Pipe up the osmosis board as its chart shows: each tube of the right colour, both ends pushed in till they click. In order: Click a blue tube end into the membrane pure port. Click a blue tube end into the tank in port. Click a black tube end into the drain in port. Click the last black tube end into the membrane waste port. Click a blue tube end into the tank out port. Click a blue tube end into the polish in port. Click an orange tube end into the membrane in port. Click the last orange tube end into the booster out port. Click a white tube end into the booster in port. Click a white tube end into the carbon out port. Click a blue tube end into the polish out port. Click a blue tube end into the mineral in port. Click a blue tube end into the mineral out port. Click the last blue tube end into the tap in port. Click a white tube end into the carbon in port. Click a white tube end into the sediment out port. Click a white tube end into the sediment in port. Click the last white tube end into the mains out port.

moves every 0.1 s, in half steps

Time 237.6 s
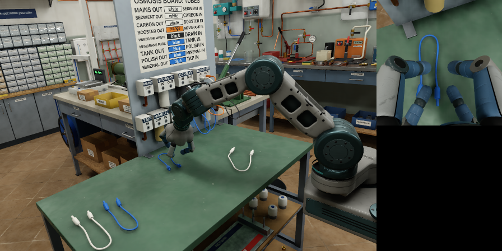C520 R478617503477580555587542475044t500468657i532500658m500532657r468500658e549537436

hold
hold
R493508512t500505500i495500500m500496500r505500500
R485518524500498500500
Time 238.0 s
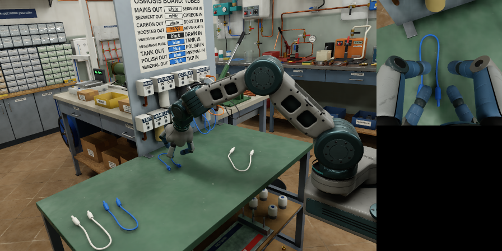C520 R477618504477580555587542475043t500469658i532500658m500531657r469500658e549538436

R480526531t500505500i495500500m500496500r506500500
R484530528500496500500t500501500m500499500r502500500
R487534523499496502500t500504498i493500497m500494498r507500497
R487536519499496502500t500501500i498500500m500498500r501500500
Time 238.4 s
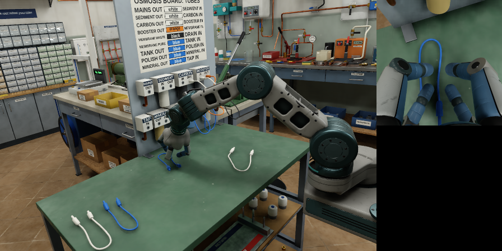C520 R474624510476580554588542477034t500474657i526500657m500527657r474500657e545542442

R493538512t500503499i496500498m500496499r505500498e490522511
R496534505t500502501i498500501m500498501r502500501e492522504
R500522500t500504501i497500501m500497501r503500501
R503512499m500497501r502500501
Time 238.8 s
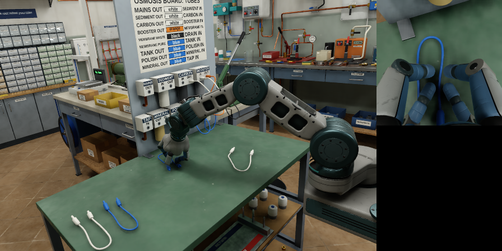C520 R473630511475580554588542478026t500477657i522500657m500522656r478500657e542546443

R503510497t500505500i496500501m500497501r503500501
R501510496t500506500i495500500m500498501r503500501
R501510496t500506500i495500500m500498501r503500501
R503510497t500505500i494500500m500498501r503500501
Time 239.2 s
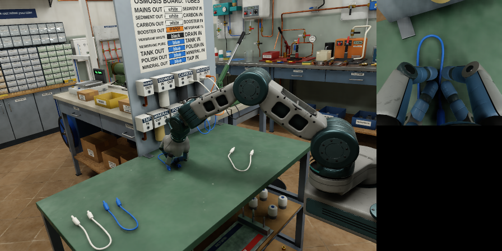C520 R473631511475580554588543478013t500484658i518500658m500516656r484500656e543546443

R503510497t500506500i495500500m500498502r503500501
Rt500506500i495500500m500498502r503500501
Rt500506500i494500500m500498502r503500501
Rt500506499i494500500m500497501r503500501
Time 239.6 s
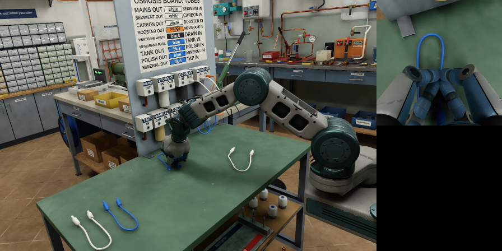C520 R473631510475580554588543478004t500489659i513500658m500512657r489500657e543546442

R502508501i493500500m500496501r504500501
R503506499t500508498i492500498m500495500r505500500
R509500488t500509498i491500498m500494499r506500499
R518492473i490500498m500493499r508500499
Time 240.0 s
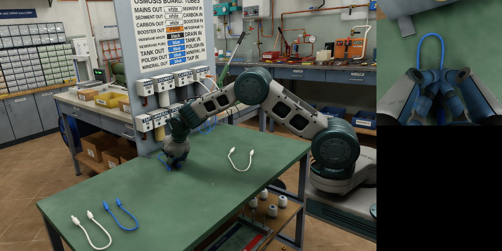C520 R473631509475580554588543478002t500490660i512500660m500511659r489500659e543545442

R530488451i490500497m500492498r509500498
R535486438m500490498
R539492433t500512495i486500493m500490495r511500494
R540496431t500515493i481500490m500484491r516500491
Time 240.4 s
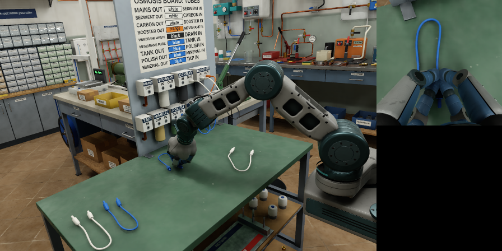C520 R480629497475580554588543478001t500490661i511500662m500510661r490500661e550540433

R540500431t500507497i492500496m500495497r505500497
R538504435t500503496i495500496m500496497r504500497
R532512448
R522516463i495500496m500496497
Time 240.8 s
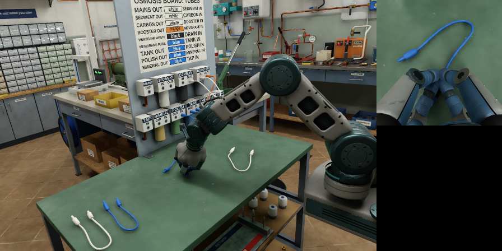C520 R488629484474580554588543478002t500489660i512500661m500511660r489500660e556536425

R511510481t500499498i500500497m500501498r499500498
Rt500488500i509500498m500511499r490500499
Rt500486499i515500498m500517499r483500499
R500504500t500486498m500517499r485500498
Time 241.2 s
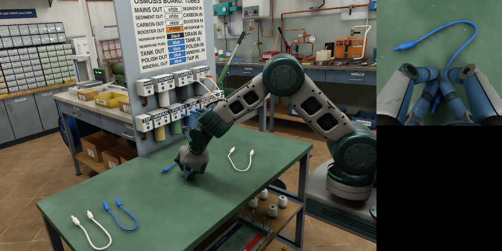C520 R489630482475580554588543478016t500480659i518500658m500516657r483500658e557535423

Rt500493498i509500499m500515499r488500499
Rt500497499m500512500r489500500
Rm500511502r490500502
R500502500t500495500i505500500m500516502r485500502
